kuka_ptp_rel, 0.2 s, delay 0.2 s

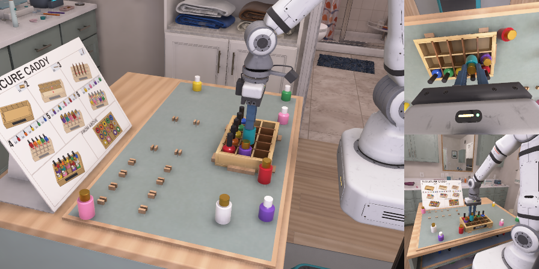R joints -15 9 129 0 42 15, 425 97 115, 0 0 -100, 1 100 0, 20. Torso joints 522. Base. Camera 336 1026 601, 20 -84 -50, -97 -25 4

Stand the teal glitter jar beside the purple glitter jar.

PTP_REL {A1 -0.01, A2 1.24, A3 0.36, A4 0.01, A5 -1.60, A6 0.01}
GRIP(0.0)
